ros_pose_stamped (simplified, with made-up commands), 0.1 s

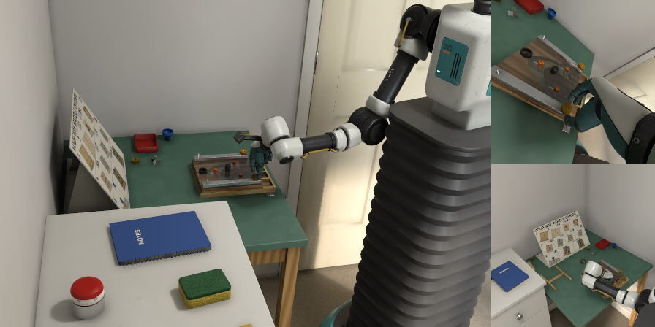R 425 -352 76, 0 0 -100, -29 -96 0, 29, tips 15 25 124, 24 69 125, 6 68 125, -10 41 65, -22 40 59. Base. Camera 1251 977 978, -44 -75 -49, -88 48 6
pose: {position: {x: 0.4251, y: -0.3518, z: 0.0757}, orientation: {x: -0.990, y: 0.144, z: 0.000, w: 0.001}}
gripper: {position: 0.0291}
thumb: {thumb_x: 0.0147, thumb_y: 0.0245, thumb_z: 0.1242}
index: {index_x: 0.0236, index_y: 0.0689, index_z: 0.1254}
middle: {middle_x: 0.0064, middle_y: 0.0683, middle_z: 0.1249}
ring: {ring_x: -0.0101, ring_y: 0.0409, ring_z: 0.0647}
little: {little_x: -0.0217, little_y: 0.0395, little_z: 0.0586}
base: {forward: 0.0000, left: 0.0000, turn_left: 0.000}

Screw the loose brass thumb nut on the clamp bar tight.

pose: {position: {x: 0.4271, y: -0.3528, z: 0.0758}, orientation: {x: -1.000, y: -0.004, z: 0.001, w: 0.001}}
gripper: {position: 0.0297}
thumb: {thumb_x: 0.0149, thumb_y: 0.0244, thumb_z: 0.1242}
index: {index_x: 0.0233, index_y: 0.0691, index_z: 0.1257}
middle: {middle_x: 0.0064, middle_y: 0.0691, middle_z: 0.1249}
ring: {ring_x: -0.0101, ring_y: 0.0399, ring_z: 0.0657}
little: {little_x: -0.0216, little_y: 0.0396, little_z: 0.0585}
base: {forward: 0.0001, left: -0.0001, turn_left: 0.000}
